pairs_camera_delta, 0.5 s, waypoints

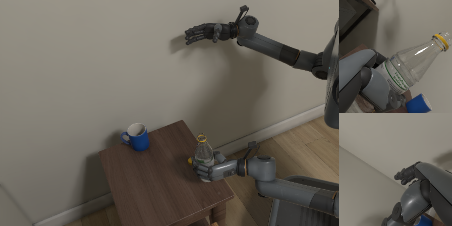R 120 -286 1209, -57 54 -62, -82 -29 50, 96, tips 17 -13 122, 29 106 124, 6 107 125, -18 107 121. L 102 152 1116, -70 -38 60, 69 -56 45, 27, tips 16 -21 122, 26 -69 124, 6 -61 124, -14 -67 121. Camera 987, -13 -74 -66

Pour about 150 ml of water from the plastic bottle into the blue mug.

R: position x=+0 y=+0 z=+0 | L: position x=-41 y=-33 z=+43 rotation rx=+2.9 ry=+19.4 rz=+4.5 grip=-15 thumb thumb_x=+3 thumb_y=-13 thumb_z=-2 index index_x=-1 index_y=+5 index_z=-1 middle middle_x=+0 middle_y=+7 middle_z=-3 ring ring_x=+0 ring_y=+3 ring_z=-1
